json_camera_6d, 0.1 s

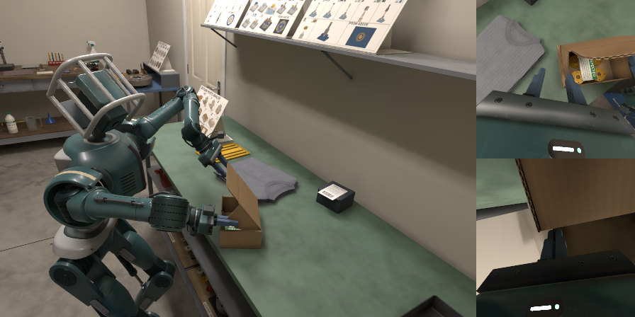R -13 221 1049, 98 15 10, -3 -44 90, 2. L -48 48 1214, 62 72 31, -30 58 -76, 41. Base. Camera 781, 4 -89 -45
{"right": {"position": [-0.013, 0.221, 1.049], "rotation": [-0.182, 0.885, 0.428, -0.026, -0.440, 0.898], "gripper": 0.002}, "left": {"position": [-0.048, 0.048, 1.214], "rotation": [0.724, -0.378, -0.577, -0.298, 0.582, -0.756], "gripper": 0.041}, "base": [0.000, 0.000, 0.000]}

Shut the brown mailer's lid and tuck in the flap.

{"right": {"position": [-0.011, 0.222, 1.049], "rotation": [-0.186, 0.887, 0.423, -0.024, -0.434, 0.900], "gripper": 0.000}, "left": {"position": [-0.043, 0.023, 1.224], "rotation": [0.691, -0.124, -0.712, -0.514, 0.608, -0.605], "gripper": 0.081}, "base": [0.000, 0.000, 0.000]}
